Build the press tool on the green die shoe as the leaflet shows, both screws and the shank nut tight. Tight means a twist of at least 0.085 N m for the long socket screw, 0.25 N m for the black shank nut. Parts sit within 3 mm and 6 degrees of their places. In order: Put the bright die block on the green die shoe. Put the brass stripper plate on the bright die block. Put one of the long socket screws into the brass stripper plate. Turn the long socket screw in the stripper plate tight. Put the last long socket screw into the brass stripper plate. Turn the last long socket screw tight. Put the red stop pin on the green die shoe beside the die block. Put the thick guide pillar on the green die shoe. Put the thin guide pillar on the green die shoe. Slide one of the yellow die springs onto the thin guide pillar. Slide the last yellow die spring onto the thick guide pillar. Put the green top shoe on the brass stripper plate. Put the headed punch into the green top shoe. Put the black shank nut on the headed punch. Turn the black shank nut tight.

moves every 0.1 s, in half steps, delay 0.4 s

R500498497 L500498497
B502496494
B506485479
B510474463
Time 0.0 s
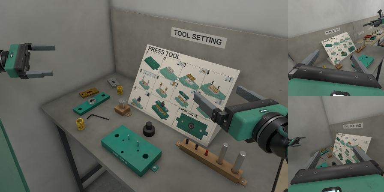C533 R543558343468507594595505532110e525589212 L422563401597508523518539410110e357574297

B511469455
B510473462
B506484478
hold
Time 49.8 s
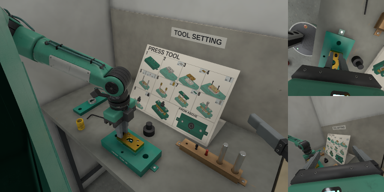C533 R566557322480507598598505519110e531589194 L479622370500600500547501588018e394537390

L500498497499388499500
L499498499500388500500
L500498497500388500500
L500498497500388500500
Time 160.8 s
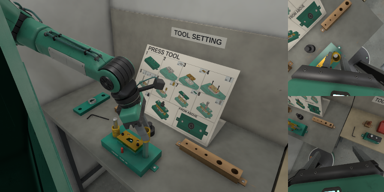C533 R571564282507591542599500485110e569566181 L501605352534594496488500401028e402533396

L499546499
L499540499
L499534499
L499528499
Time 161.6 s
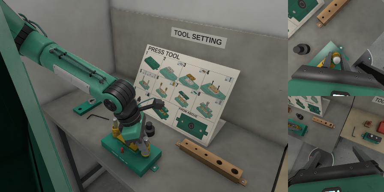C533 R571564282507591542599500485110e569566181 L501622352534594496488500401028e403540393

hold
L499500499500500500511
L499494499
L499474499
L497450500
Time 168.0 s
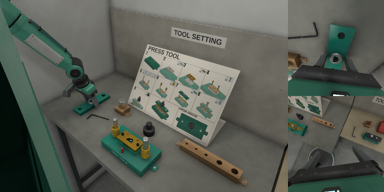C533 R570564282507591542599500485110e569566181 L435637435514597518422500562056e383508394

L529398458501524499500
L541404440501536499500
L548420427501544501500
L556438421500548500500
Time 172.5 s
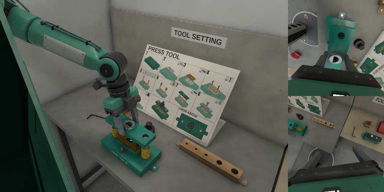C533 R570564282507591542599500485110e569566181 L487609363517597484567500575056e393524395

L498516496
L498516496500498497500
L499514499
L499510499
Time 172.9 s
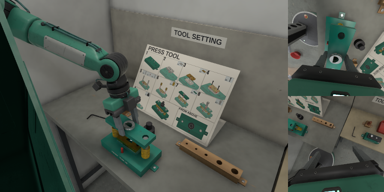C533 R570564282507591542599500485110e569566181 L487611364517597484567500575056e393524395

L498506496
L498506496
L499502499
L499500499500500500500
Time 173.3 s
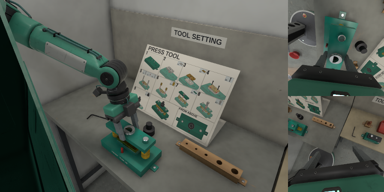C533 R570564282507591542599500485110e569566181 L487616363518597484566500575056e393527394

hold
hold
L500502497501500499510
L500496497
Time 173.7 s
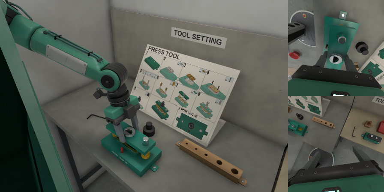C533 R570564282507591542599500485110e569566181 L487618363518597484566500575056e394528394

L497476497
L496454502501502501500
L493436516504510504500
L490426534509520508497
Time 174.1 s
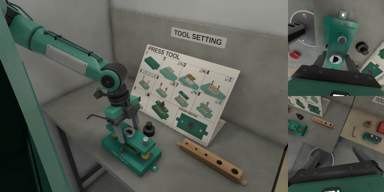C533 R570564282507591542599500485110e569566181 L487618363518597484566500575066e394528394

L480436561516534515500
L475456584522544518500
L474474600527552518500
L474484603530554515496
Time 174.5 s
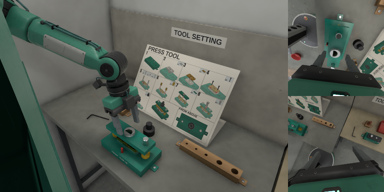C533 R570564282507591542599500485110e569566181 L486607366515598486570500572066e393524395

L476492604530554512500
L477498602533552509500
L480506597533550506500
L481512590530546503497
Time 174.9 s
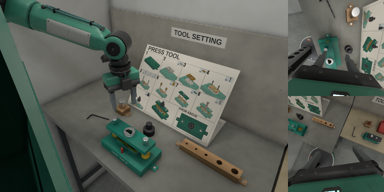C533 R571564282507591542599500485110e569566181 L481599385501600499590500544059e393516397

L485524580527542501500
L488532568523536499500
L493542551517526497500
L495548531511518497500
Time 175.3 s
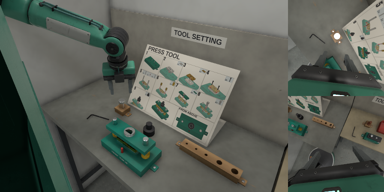C533 R570564282507591542599500485110e569566181 L477600404498598519599500512059e391512398

L498548514507510498500
L499542504
L500524497
hold
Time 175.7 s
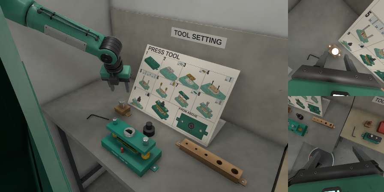C533 R570564282507591542599500485110e569566181 L474608420506594535599500483056e389511397

hold
hold
hold
L501514499501502499495
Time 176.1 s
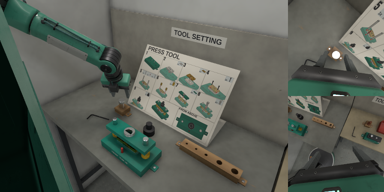C533 R570564282507591542599500485110e569566181 L473616422507593537598500480056e390516397

L503530497501502499489
L501534496
L500528497
L500516497
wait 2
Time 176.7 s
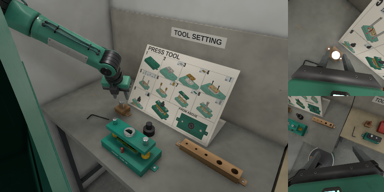C533 R570564282507591542599500485110e569566181 L474619422508593537598500480045e391518396

L500496497500500500471
hold
hold
hold
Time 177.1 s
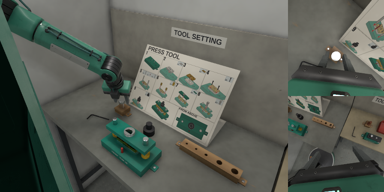C533 R570564282507591542599500485110e569566181 L474623422508593537598500480045e392521396

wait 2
L497476497
L498454496
L501432490
L504422476
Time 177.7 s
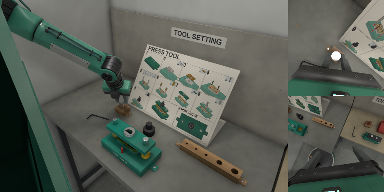C533 R570564282507591542599500485110e569566181 L474623422508593537598500480031e392521396

L509424450
L512436429
L516444416
L517452409
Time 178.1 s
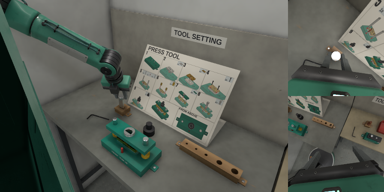C533 R570564282507591542599500485110e569566181 L474615421508593537598500480031e390516396

L519460405
L517464406
L519468405
L519472408
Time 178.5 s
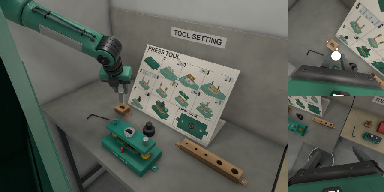C533 R570564282507591542599500485110e569566181 L477601408508593537598500480031e388511397

L518478412500500503500e543554505
L515484415e548558502
L514496422e548560496
L512510432
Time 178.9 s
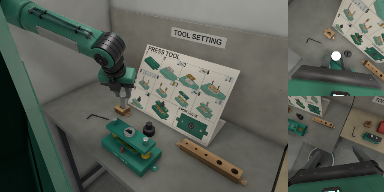C533 R570564282507591542599500485110e569566181 L481593388508593537598500480031e392517397

L509524453
L504532473
L500522489
hold
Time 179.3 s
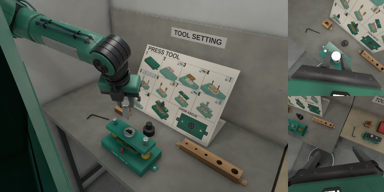C533 R571564282507591542599500485110e569566181 L485591370507593537598501480031e402529397

L499498499
hold
hold
hold
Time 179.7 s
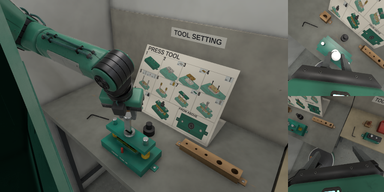C533 R571564282507591542599500485110e569566181 L486596364507593537598501480031e406537395

L499498499
L497498500
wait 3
L500500497
L500502497499498499500
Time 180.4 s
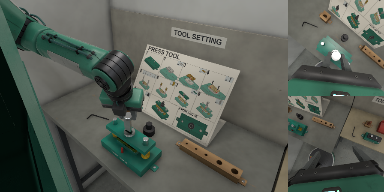C533 R571564282507591542599500485110e569566181 L486596364507593537598501480031e406537395

L499506499
L499506499
L499508499
L499508499
L499506499
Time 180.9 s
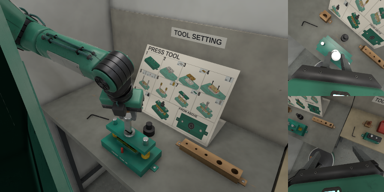C533 R571564282507591542599500485110e569566181 L486597364507593536598500480031e406537395

L497508497499500501500
L497508497
hold
hold
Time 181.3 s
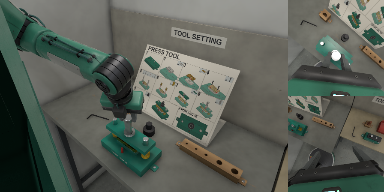C533 R571564282507591542599500485110e569566181 L486599364508593537598500480031e405537395

hold
L497504497
L496516499
L496526499
L496528499
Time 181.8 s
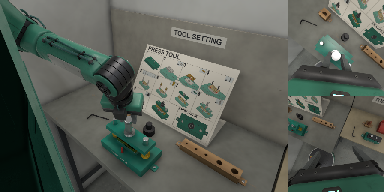C533 R571564282507591542599500485110e569566181 L487601364507593536598500480031e405537394

L494528500
L494526500
L494522500
L497518500501500501500
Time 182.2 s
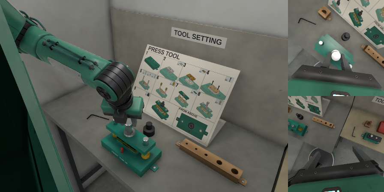C533 R571564282507591542599500485110e569566181 L486605364508593536598500480031e405538394

L496514499
hold
hold
hold
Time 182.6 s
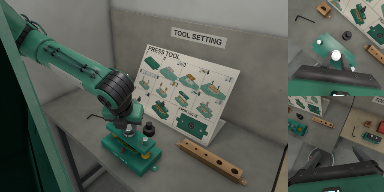C533 R571564282507591542599500485110e569566181 L486610364508593536598499480031e405540393

L494502500500500503510
L494496500
L494476500499498501500
L502456504497494500508
L518458522490474502500
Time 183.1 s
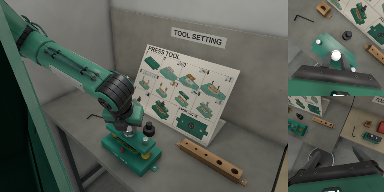C533 R571564282507591542599500485110e569566181 L486611364508593536598500480031e405541392

L532470542479450502509
L542488554472438501500
L544506558470434497508
L544520555472434492500
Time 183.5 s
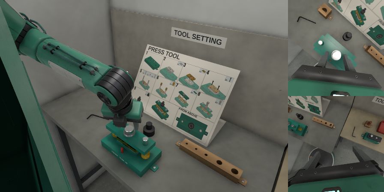C533 R570564282507591542599500485110e569566181 L486607365506593535598500482049e405539393

L544530553476438491505
L536542543481448491500
L526550533487462490500
L515550517493480493500
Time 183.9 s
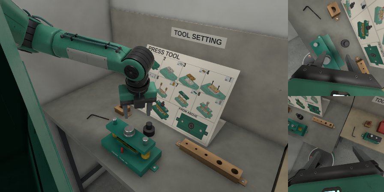C533 R571564282507591542599500485110e569566181 L494604376495598518597501524066e409539395

L506542506497492497500
L500526500
hold
hold
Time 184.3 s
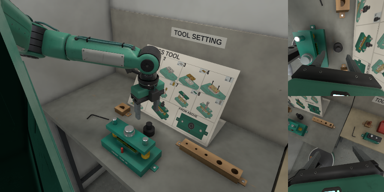C533 R571564282507591542599500485110e569566181 L502613386497600501581502559071e412544393

hold
L500514497503500497500
L504530496503502497496
L504538496
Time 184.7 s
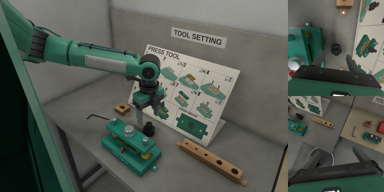C533 R571564282507591542599500485110e569566181 L503620387498600499578502562071e413546392

L501540499501500499495
L499540499
L499538499
L499532499
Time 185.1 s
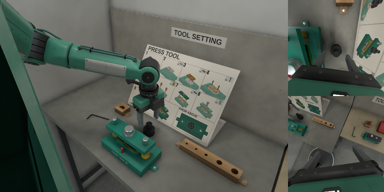C533 R570564282507591542599500485110e569566181 L504624386500600501579500562067e413548391

L499526499
L501514499
hold
L499498499
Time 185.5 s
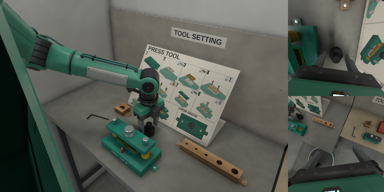C533 R571564282507591542599500485110e569566181 L504633387500600501579499562062e414551389

L497498497500500500470
hold
hold
hold
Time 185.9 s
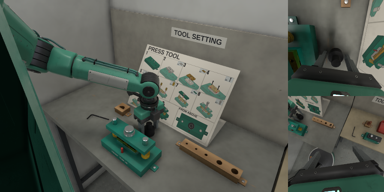C533 R571564282507591542599500485110e569566181 L504636387500600501579499562062e415553388

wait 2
L499474499
L499448499
L497422497500496500500
L493404490499490499500
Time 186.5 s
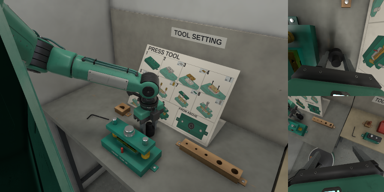C533 R571564282507591542599500485110e569566181 L504636386500600501579499562047e415553388

L487396485500482500500
L481398474499472501500
L471414461499454501500
L462428453500440500500
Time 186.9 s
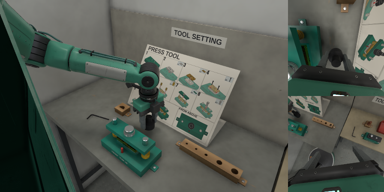C533 R571564282507591542599500485110e569566181 L503624386500600501577499563047e413549390

L458452446497432500500
L455472443497428500500
L455490443499428501500
L458502446499432501500
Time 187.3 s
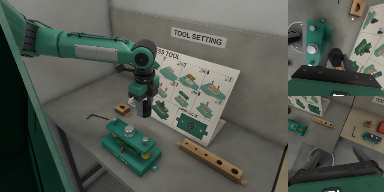C533 R571564282507591542599500485110e569566181 L499604380500600501557499582047e408542393

L471518461499450499500
L482530475499470499500
L491522489500486500500
hold
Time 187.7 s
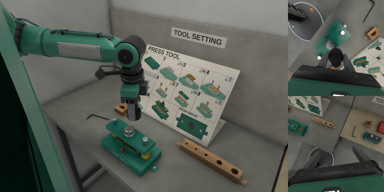C533 R570564282507591542599500485110e569566181 L489599369499600500509500600047e400540391

hold
hold
hold
L498500496
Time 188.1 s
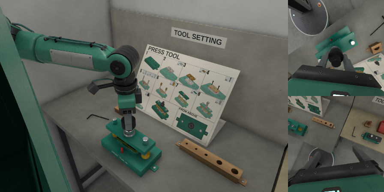C533 R571564282507591542599500485110e569566181 L486604364500600500488500599047e397543388

L500506494503500500500
L500508494
L500508494
L498508496501500499500
L500508497
L499506499
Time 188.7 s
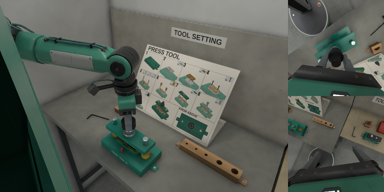C533 R570564282507591542599500485110e569566181 L486605364500600501488499599047e397543388

L499508499
L499508499
L499508499
L500508497
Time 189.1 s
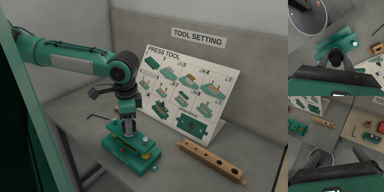C533 R571564282507591542599500485110e569566181 L486608363500600502489498599047e397545387

L498508496
hold
hold
L500504497500534500500
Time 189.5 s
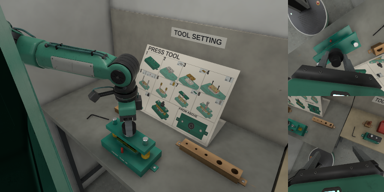C533 R571564282507591542599500485110e569566181 L486610364500600502488498599047e397545386

L499502499501570501500
L499502499503596503500
L499502499503610503500
L499502499503616503500
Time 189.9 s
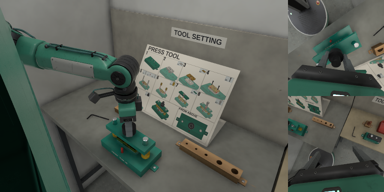C533 R570564282507591542599500485110e569566181 L486610364500600502488498599047e397545386

L499502499504618501500
L499500499504618501500
L501500499504620501500
L501500499501618501500
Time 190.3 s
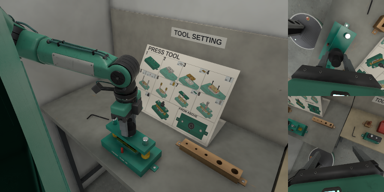C533 R570564282507591542599500485110e569566181 L486611364500600501551499586047e398541390

L501500499501618501500
L501498499501618501500
L501498499503616503500
L500498497503618503500
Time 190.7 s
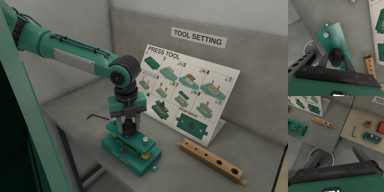C533 R571564282507591542599500485110e569566181 L486611364500600501599500517047e401536394

L500498497503614503500
L500498497503604503500
L500498497503584503500
L500498497504548501500
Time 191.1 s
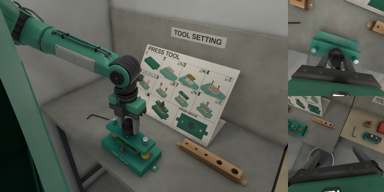C533 R570564282507591542599500485110e569566181 L486611364500600501576500435047e403532396

L500498497503516500500
hold
hold
L501500499503478500510
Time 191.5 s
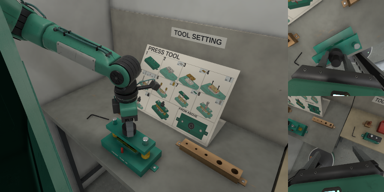C533 R570564282507591542599500485110e569566181 L486611364500600500510500401046e404529398

L501500499501452499500
L499498499501422499500
L497496500501398499500
L497498497499388499500
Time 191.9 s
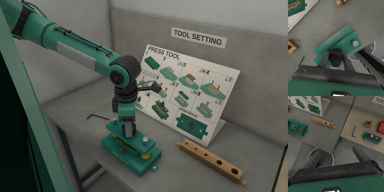C533 R570564282507591542599500485110e569566181 L486611364500600500503500400046e404529398

L497498497499384499500
L497496500500384497500
L497496500500384497500
L497498497499384499500
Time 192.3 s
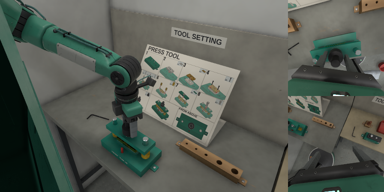C533 R571564282507591542599500485110e569566181 L487611364500600502554501416056e404531397

L498500496499386499500
L498498496500386497500
L497498497500386497500
L497498497497384497500
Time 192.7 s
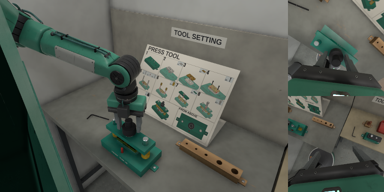C533 R571564282507591542599500485110e569566181 L486610364500600502597500475056e401534395

L499500499497382497500
L500498497499384499500
L500498497499384499500
L500498497500386497500
